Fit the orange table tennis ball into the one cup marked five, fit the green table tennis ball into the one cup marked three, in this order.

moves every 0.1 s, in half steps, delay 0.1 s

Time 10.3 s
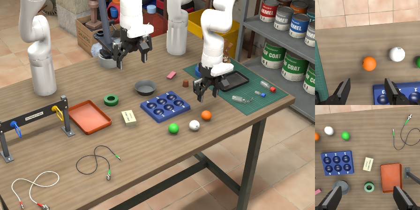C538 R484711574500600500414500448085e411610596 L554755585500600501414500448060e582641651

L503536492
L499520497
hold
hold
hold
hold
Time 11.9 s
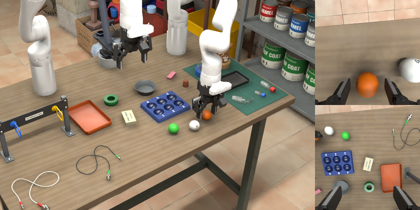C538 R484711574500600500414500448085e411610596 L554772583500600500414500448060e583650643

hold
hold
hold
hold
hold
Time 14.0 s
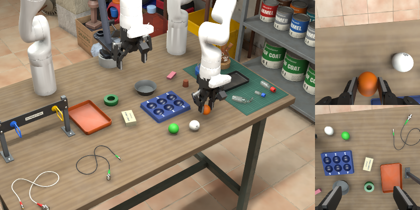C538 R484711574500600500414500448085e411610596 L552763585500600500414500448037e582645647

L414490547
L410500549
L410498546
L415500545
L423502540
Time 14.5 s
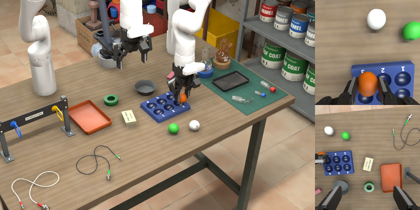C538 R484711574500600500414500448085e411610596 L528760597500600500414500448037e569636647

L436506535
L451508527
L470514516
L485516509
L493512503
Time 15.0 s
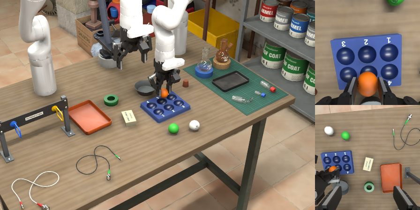C538 R484711574500600500414500448085e411610596 L513761605500600500414500448037e559633645

hold
hold
hold
L500514500
L500528500
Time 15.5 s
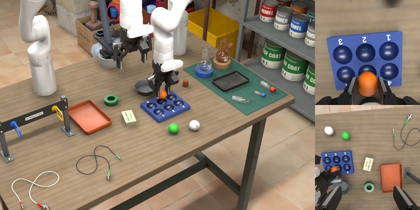C538 R484711574500600500414500448085e411610596 L512763605500600500414500448037e559634644

L502530501
L501522498
L499518502
L500512500
L500506500
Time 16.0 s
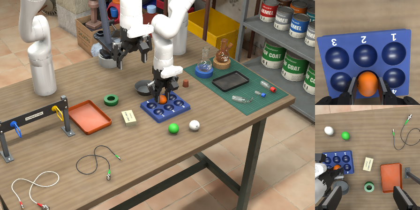C538 R484711574500600500414500448085e411610596 L512770606500600500414500448037e558637641

hold
hold
hold
L500498500500500500523
hold
hold
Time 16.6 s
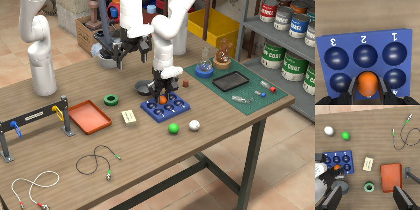C538 R484711574500600500414500448085e411610596 L512771606500600500414500448042e558637640

hold
hold
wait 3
L500478500
L501456496
L509442475
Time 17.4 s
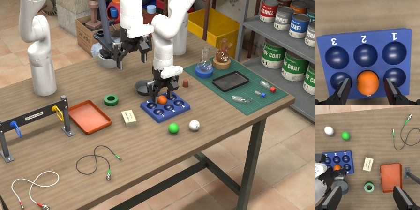C538 R484711574500600500414500448085e411610596 L512769606500600501414500448060e558636641

L521446457
L530462429
L536488413
L534500405
L523502403
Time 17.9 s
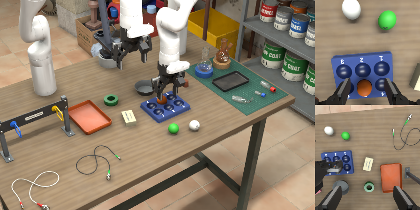C538 R484711574500600500414500448085e411610596 L518757591500600500414500449060e562637642

L513502408
L510506416
L506510430
L504516447
L502520468
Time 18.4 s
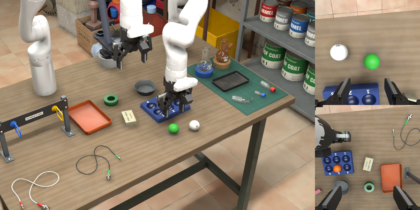C538 R484711574500600500414500448085e411610596 L522758567500600501414500449060e560651630

L500520486
L498514496
hold
L500498500
hold
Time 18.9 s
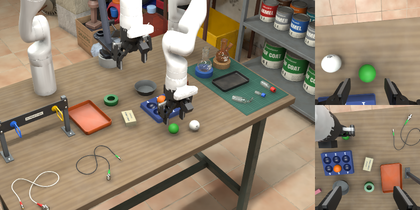C538 R484711574500600500414500448085e411610596 L522762563500600501414500448060e558656627

L500502500
L500516500
L500532500
L502540501
L500532500
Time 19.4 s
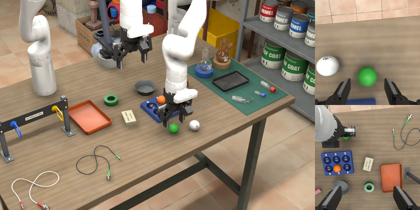C538 R484711574500600500414500448085e411610596 L522767563500600501414500448060e558657626

L501524498
L500516500e508512496
hold
L500502500
hold
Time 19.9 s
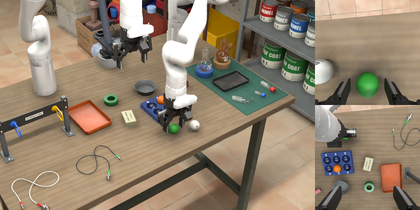C538 R484711574500600500414500448085e411610596 L522772563500600500414500448060e559661624

L500500500500500500476
hold
hold
hold
hold
hold
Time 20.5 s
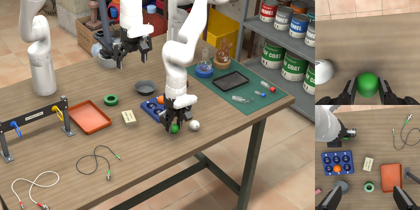C538 R484711574500600500414500448085e411610596 L522772563500600500414500448038e559661624

hold
hold
L500478500
L501456503
L503436514
L506436535
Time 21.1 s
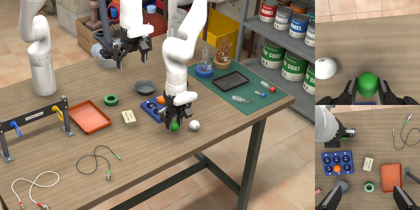C538 R484711574500600500414500448085e411610596 L522767563500600500414500448037e559658626

L510452562
L514478584
L516498596
L515496594
L515500589
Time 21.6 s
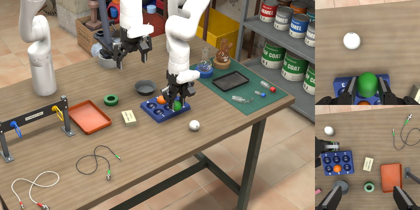C538 R484711574500600500414500448085e411610596 L525757581500600500414500448037e565642639

L515502579
L510506564
L507510550
L505514532
L503514514
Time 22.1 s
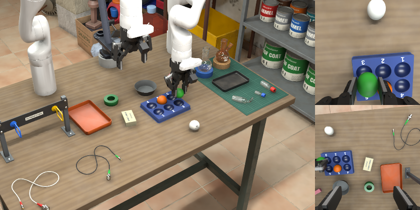C538 R484711574500600500414500448085e411610596 L528758601500600500414500448037e569633651

L501510506
hold
hold
L500520500
L500538500
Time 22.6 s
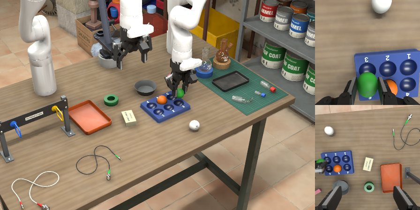C538 R484711574500600500414500448085e411610596 L529760603500600500414500448037e570633651

L499542502
L499532497
L502526501
L500516500
hold
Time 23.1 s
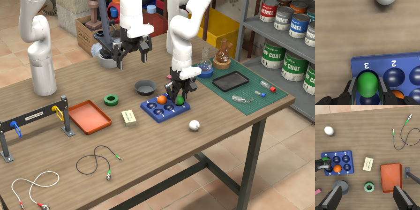C538 R484711574500600500414500448085e411610596 L529770603500600501414500448037e570638646

L500502500
hold
hold
L500500500500500500540
L500500500500500500540
L500500500500500500540
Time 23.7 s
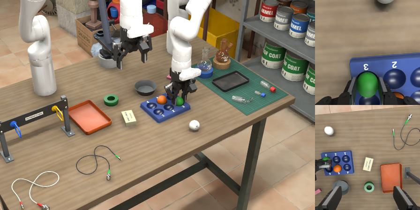C538 R484711574500600500414500448085e411610596 L529771603500600500414500448037e569638645

L500500500500500500540
L500500500500500500527
hold
hold
hold
L500488500
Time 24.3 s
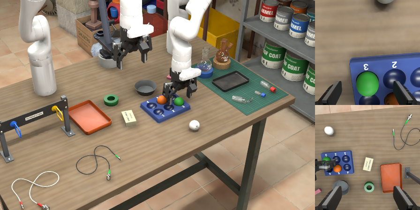C538 R484711574500600500414500448085e411610596 L529771603500600500414500448085e569638645

L500464500
L501436498
L500414500
L500408500
L500414500
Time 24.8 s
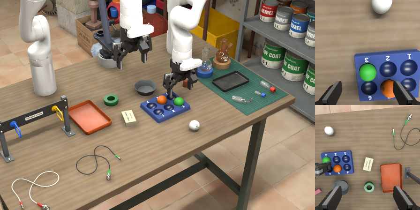C538 R484711574500600500414500448085e411610596 L529758603500600500414500448085e570631652

L500434500
L500452500
L501472498
L501488498
L500498500
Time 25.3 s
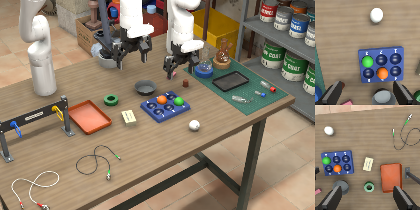C538 R484711574500600500414500448085e411610596 L529741603500600500414500448085e569625661

hold
hold
hold
hold
hold
